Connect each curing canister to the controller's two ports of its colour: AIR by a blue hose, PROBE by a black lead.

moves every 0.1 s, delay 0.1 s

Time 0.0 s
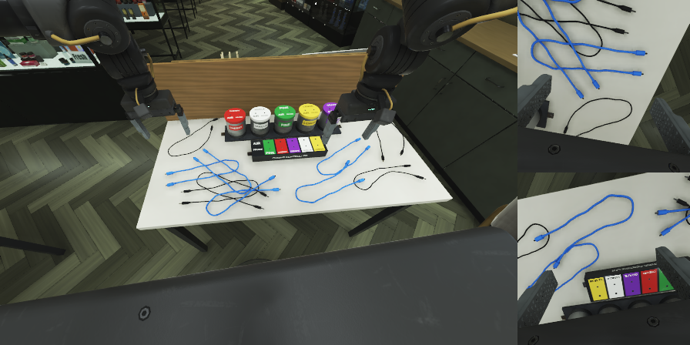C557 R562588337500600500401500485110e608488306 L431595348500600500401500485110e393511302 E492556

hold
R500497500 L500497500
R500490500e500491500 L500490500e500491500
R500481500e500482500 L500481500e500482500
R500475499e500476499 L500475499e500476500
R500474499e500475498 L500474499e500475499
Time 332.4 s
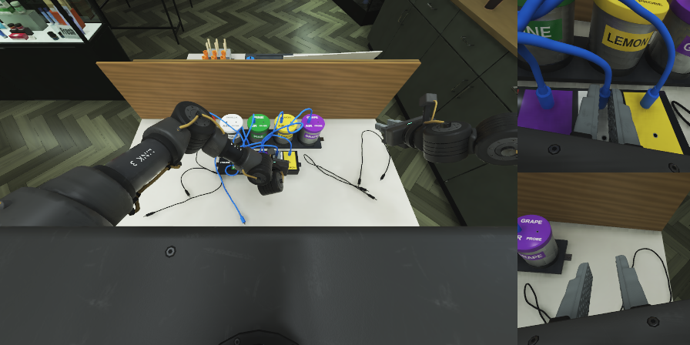C563 R606610354500560580595474519027e659551262 L521660357518544588598500480011e458583323 E500563

hold
hold
hold
L500500500500500500516
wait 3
L500500500
hold
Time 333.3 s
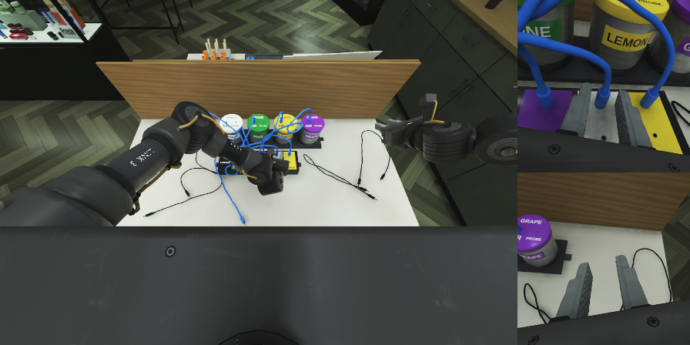C563 R606610354500560580595474519027e659551262 L522660357518544588598500480027e458583323 E500563

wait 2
L498494494501500500500
L495488487
L490481475498502498500
L485479465493505495500
L481480462486508491500
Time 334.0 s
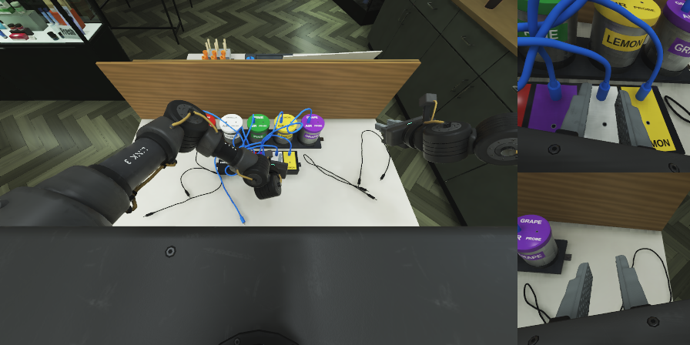C563 R606610354500560580595475519027e659551262 L518654348522546586597497477027e450582325 E500563

L481484464479510486500
L483491470473509484500
L487497475468506484500e452467509
L490501477465503486500e436496498
L489502478463500489500e447500494
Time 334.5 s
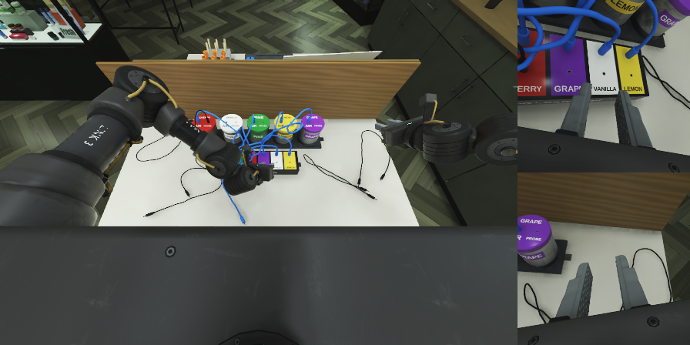C563 R606610354500560580595475519027e658551262 L510649333546570554589460476027e426568330 E500563

L485503476463496494500
L484505474462493500500
L482508471463490505500
L480509469465488509500
L475510465468487512500e509488503
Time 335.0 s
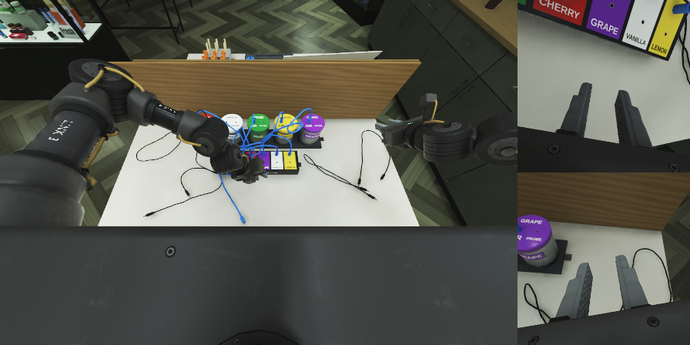C563 R606610354500560580595475519027e659551262 L502652319542590509589457516027e418562330 E500563

L471511462470486515500
L468514458473487516500
L467517455476489516500
L470521456482493513500
L475523461488496509500
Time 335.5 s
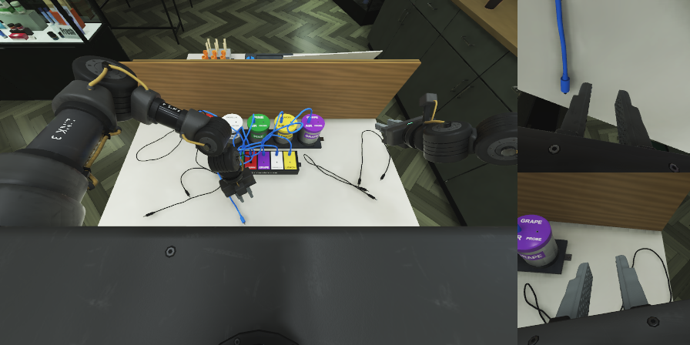C563 R606610354500560580595474519027e659551262 L487660298521594474588493546027e421564330 E500563

L484520473493498505500
L492515485
L498509495
hold
L501500500
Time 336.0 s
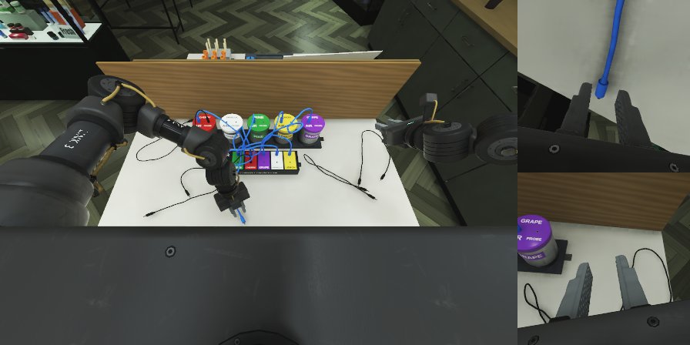C563 R606610354500560580595474519027e659551262 L483666291518593469588499548027e420570329 E500563

hold
hold
L500505497e504501500
L502509495e505506499
L502514493e506513497
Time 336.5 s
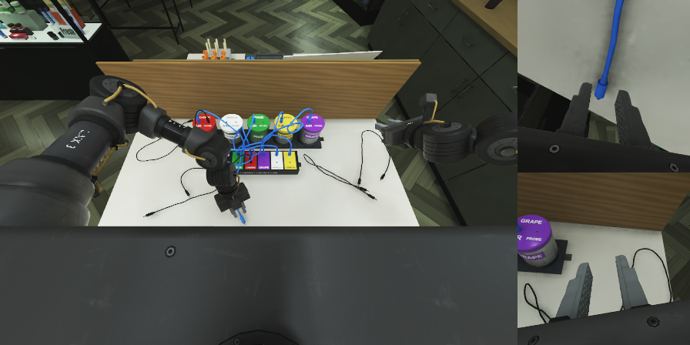C563 R606610354500560580595474519027e659551262 L484668290517593469588500548027e422572329 E500563

L503515493499500500500e505514497
L502514494
L502510496
L501506498
L501504499
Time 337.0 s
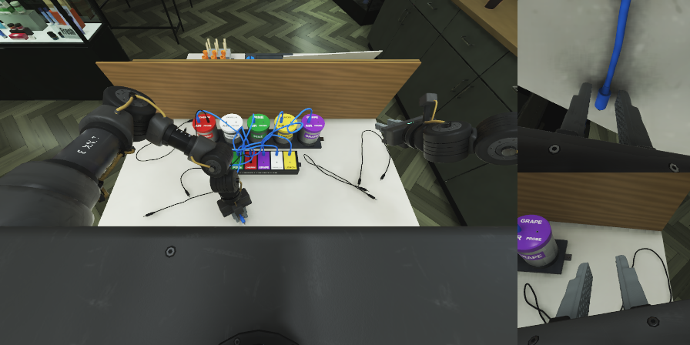C563 R606610354500560580595474519027e659551262 L485674287517593468588500548027e423577327 E500563

hold
hold
hold
L499500500500499500472
hold
L500500500500500500500
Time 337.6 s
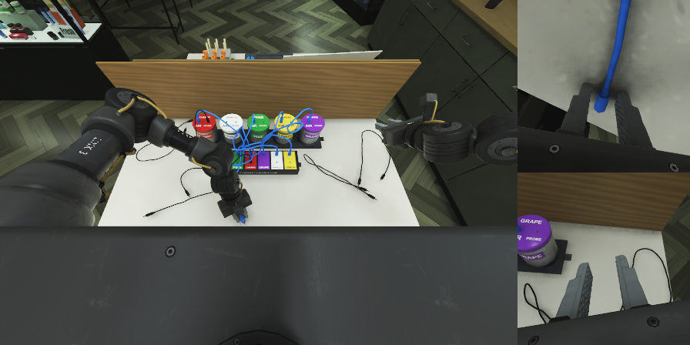C563 R606610354500560580595474519027e659551262 L485675287518593468587500549026e423577327 E500563

hold
hold
hold
hold
hold
L499491500
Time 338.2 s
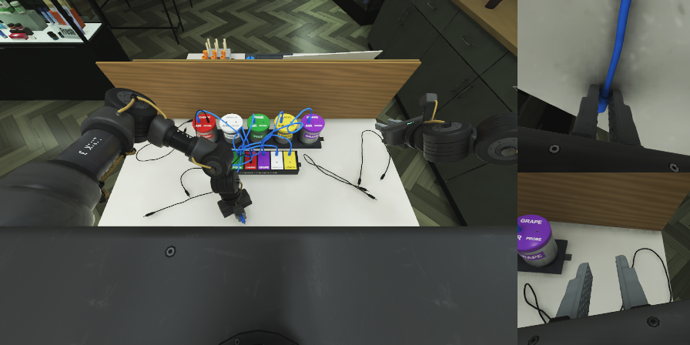C563 R606610354500560580595474519027e659551262 L485675287518593468588500548012e423577327 E500563

L498482503
L494471511501501499500
L490464521503503498500
L486464533508507494500
L482470542513511490500e462465497
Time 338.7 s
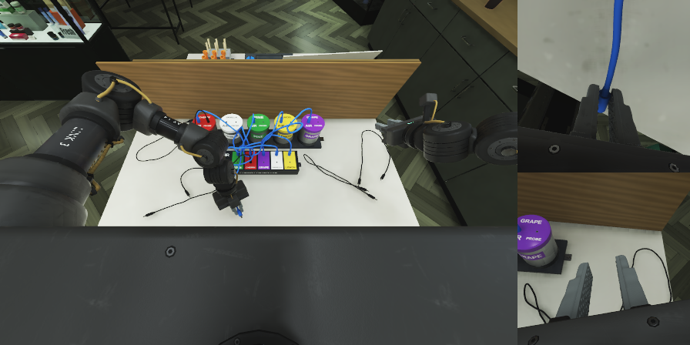C563 R606610354500560580595475519027e659551262 L481660295520594472590494544012e416564329 E500563

L481476547518513487500e455471491
L482480548522514487500
L483483548525513487500
L485483548527513488500
L486484548529511490500
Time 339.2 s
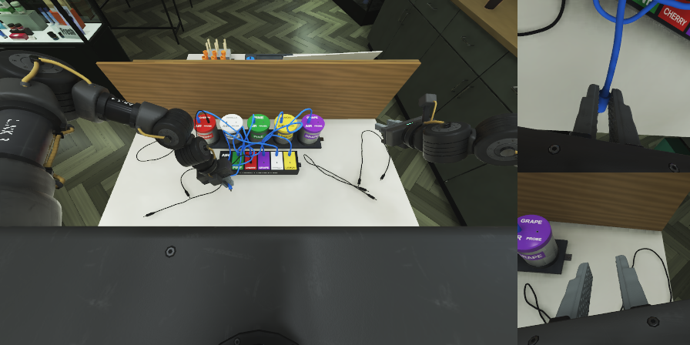C563 R606610354500560580595474519027e659551262 L472650319537593502592463514012e392555321 E500563

L487483549531510492500e460503475
L487483548531508495500e466506476
L489482548532506498500e473511478
L491482548532503501500e480515482
L492482547532501503500e487519485
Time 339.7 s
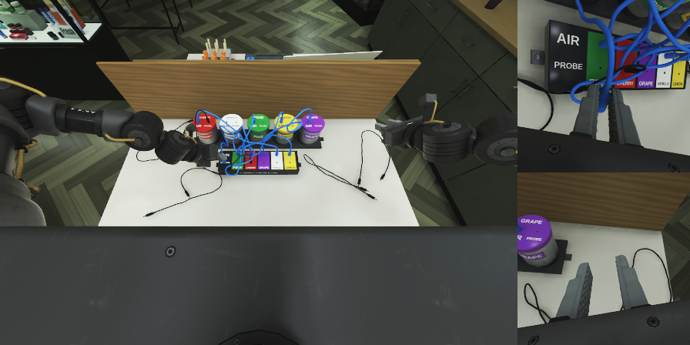C563 R606610354500560580595474519027e659551262 L466641344545577544589460479012e377559310 E500563

L494483545530499506500
L495485544529498507500
L497487541525496508500
L497488540523494508500
L499489541522493507500
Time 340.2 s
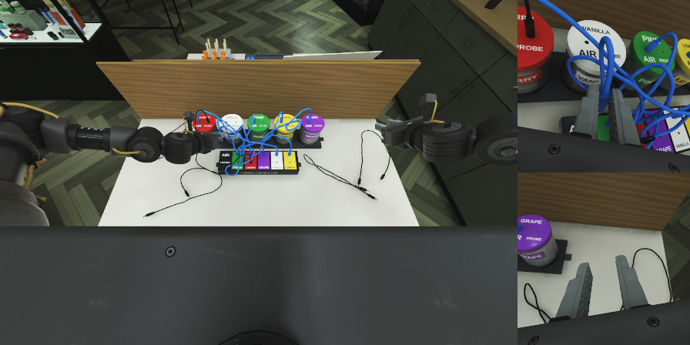C563 R606610354500560580595474519027e659551262 L463634366534554577594484470012e377570308 E500563

L500493542520493507500e525529509
L502498542517493506500e531523514
L505503541513494504500e532518515
L506507532508496502500
L505507520504498501500
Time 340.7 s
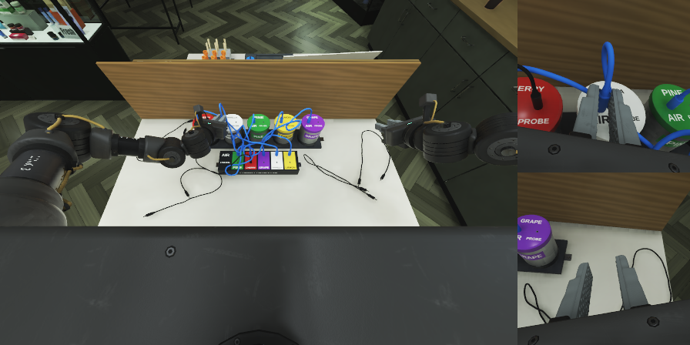C563 R606610354500560580595474519027e659551262 L463634386520535591598500479012e389581313 E500563

L503504509
hold
hold
hold
hold
L502501501
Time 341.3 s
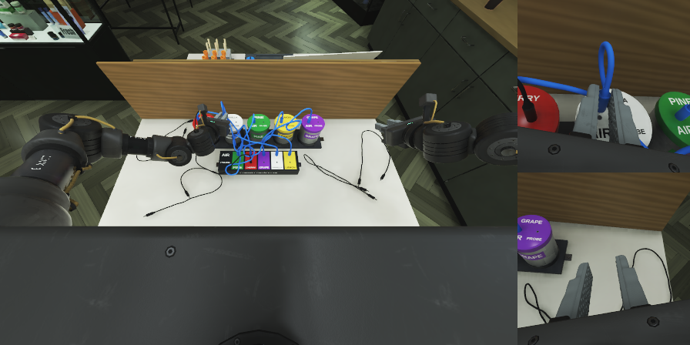C563 R606610354500560580595474519027e659551262 L464635388519534592598500479012e391582314 E500563

L503503501
L504504501
L503504501
L502505501
L501506500
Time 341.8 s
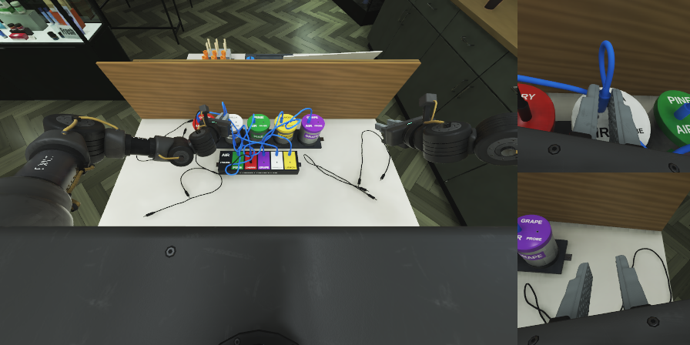C563 R606610354500560580595474519027e659551262 L465636388520534592598500479012e392583314 E500563

hold
hold
L500500501
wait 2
L499501501
L499502500
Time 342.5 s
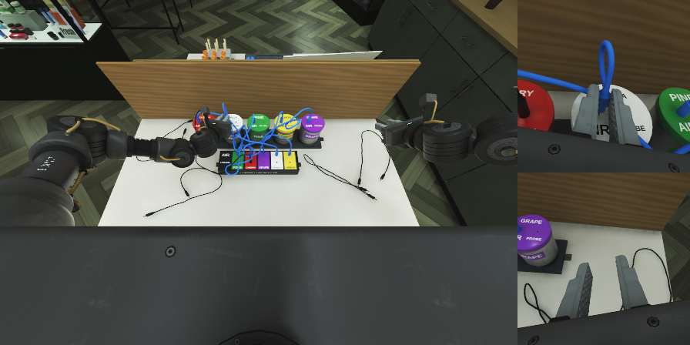C563 R606610354500560580595474519027e659551262 L465637388520534592598500479012e393584314 E500563

L499503500
L500504501
L500505501
L500505500
L500505500
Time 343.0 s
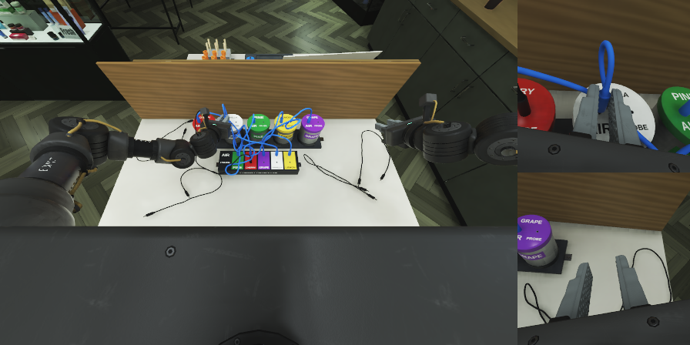C563 R606610354500560580595474519027e659551263 L465638389520533592598500479012e393585314 E500563

hold
hold
L500506500498500501500
L500508500
L500510500498500501500
L500511500
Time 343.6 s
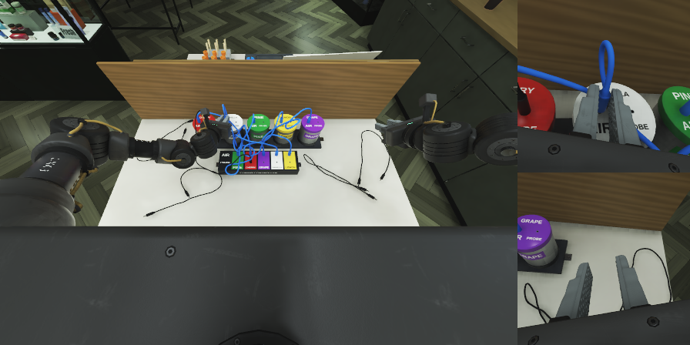C563 R606610354500560580595474519027e659551263 L465639389519533592598500480012e393585314 E500563

L500513500497500501500
L500515500
L500517500
L500519500
L500520500496501502500
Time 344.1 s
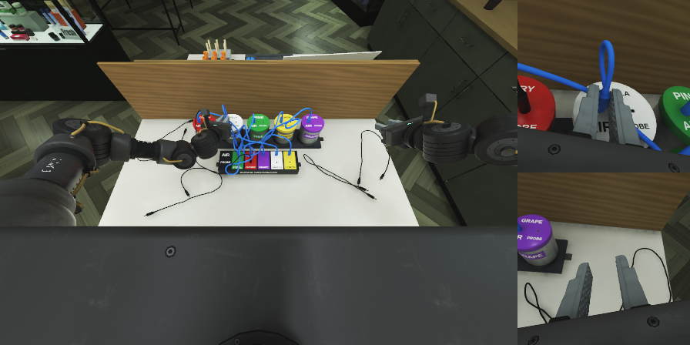C563 R606610354500560580595474519027e659551264 L465639390519532593598500480012e394586315 E500563

L500522500495501502500
L500524500
L500526500494501502500
L500527500
L500527500
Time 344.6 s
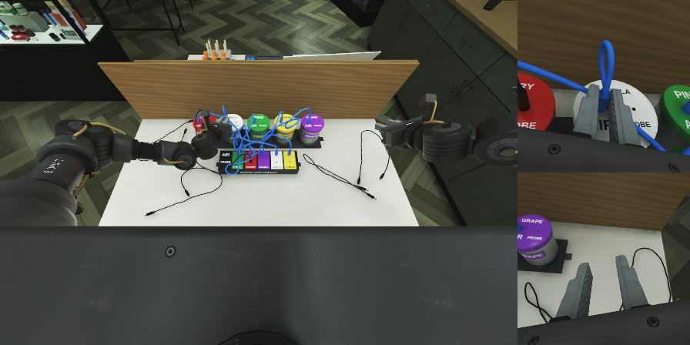C563 R606610354500559580595474519027e659551264 L465641390519532593598499480012e394587315 E500563

L499503504499500500500
hold
L500503505
hold
hold
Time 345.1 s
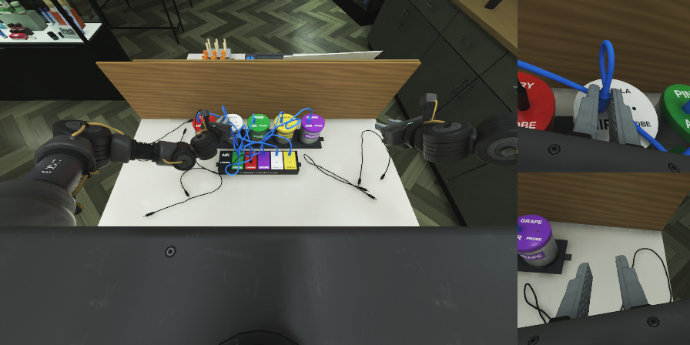C563 R606610354500560580595474519027e659551263 L465640389520533592598499480012e394586314 E500563

hold
L500501504
R500502502 L500500504
L500499504
hold
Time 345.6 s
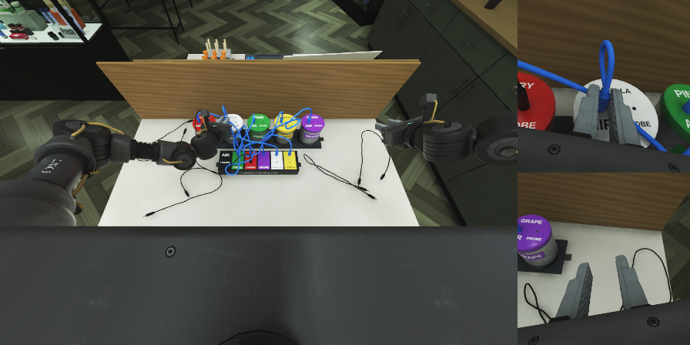C563 R606610354500560580595474519027e659551263 L465640388519534592598499480012e394586313 E500563

hold
L500500501500500500500
hold
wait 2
L500500500
hold
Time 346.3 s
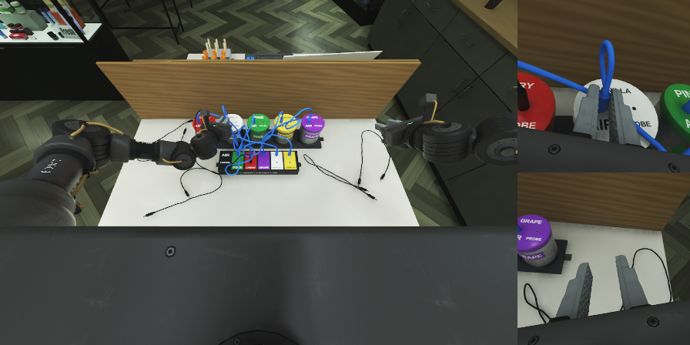C563 R606610354500560580595474519027e659551262 L465640388520534592598499480012e393586313 E500563

hold
hold
L500500500500500500515
hold
hold
hold
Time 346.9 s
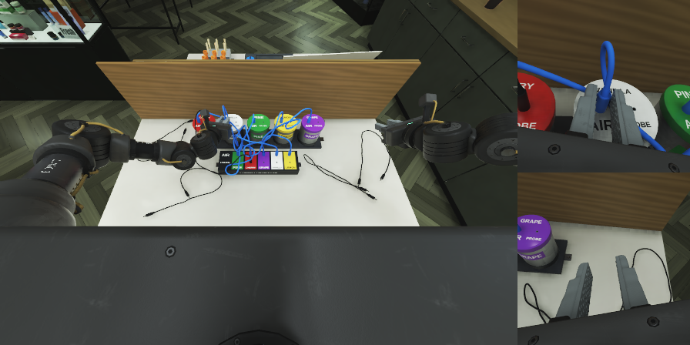C563 R606610354500560580595474519027e659551262 L465640388519533592598499480027e393586313 E500563

hold
hold
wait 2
L499497494500500500497
L497492487
L493487473498501498500
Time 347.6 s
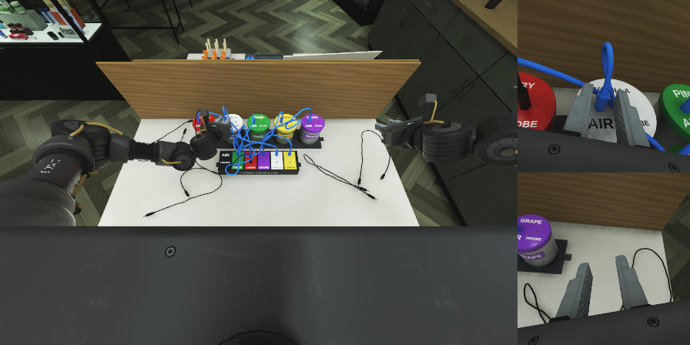C563 R606610354500560580595474519027e659551262 L464639386519533592598499480024e392586312 E500563

L491484459495503494500
L489485450490505490500e462483481
L488489448486507487500e456473478
L488494452482508485500e456465477
L488499456480508485500e460462477
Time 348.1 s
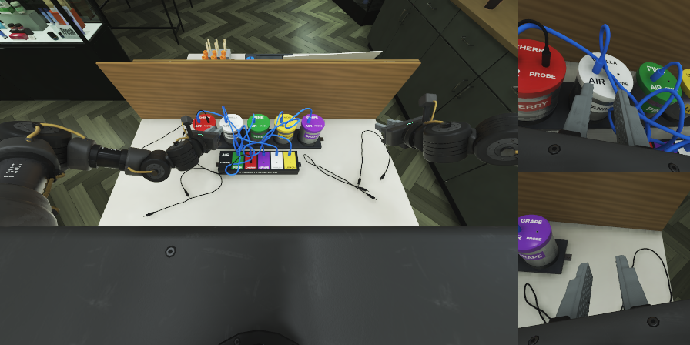C563 R606610354500560580595474519027e659551262 L459633363534545582594477473024e374576303 E500563

L486503460478507487500e467460480
L484506461475506489500e473462481
L480510462471504491500e475466479
L477514463468502493500
L474518464466499496500
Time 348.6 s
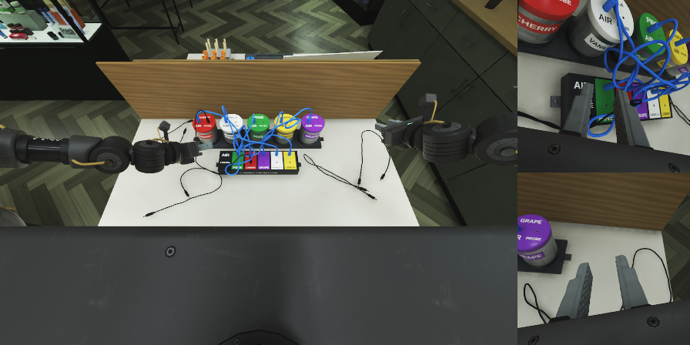C563 R606610354500560580595474519027e659551262 L451636343551567554585450483024e360559292 E500563

L472520467464497500500
L470523470464493504500e501484504
L469524473464490507500e506490510
L469525476466487510500
L469526479468486512500
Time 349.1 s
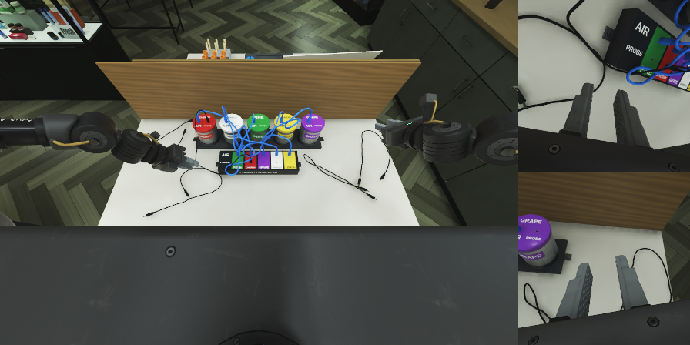C563 R606610354500560580595474519027e659551262 L437647328543590513586455524024e360551294 E500563

L469528481469484514500
R500500500 L470531483471483515500
L474532485475485514500
L479532486480487512500e519521517
L487525490488492508500e513521510
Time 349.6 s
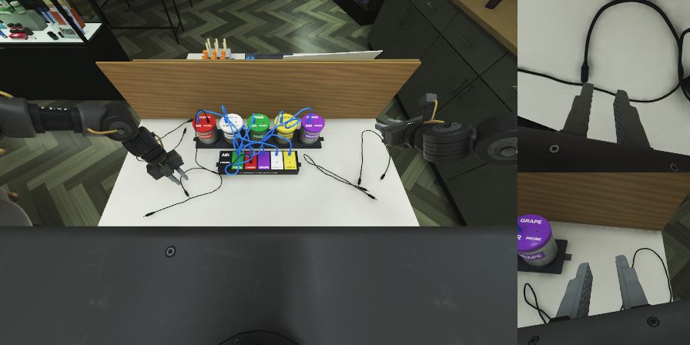C563 R606610354500560580595474519027e659551262 L423662319523595478581494559024e370556305 E500563

L494518493494496504500
L499509497
hold
hold
hold
